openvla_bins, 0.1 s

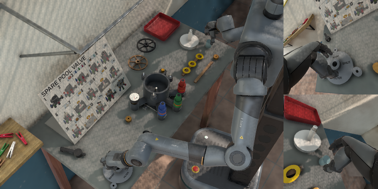R 373 -310 1903, -1 60 80, -15 -79 59, 59, tips 17 9 123, 27 84 125, 6 84 125, -13 40 67. L -104 297 1468, 0 58 81, 96 24 -17, 62, tips 17 -8 123, 27 -86 125, 6 -86 125, -13 -40 67. Camera 1407, 0 -59 -80

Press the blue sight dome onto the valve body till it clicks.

128 128 128 128 128 128 155 128 128 128 128 128 128 128 128 128 128 128 128 128 128 128 128 128 128 164 128 128 128 128 128 128 128 128 128 128 128 128
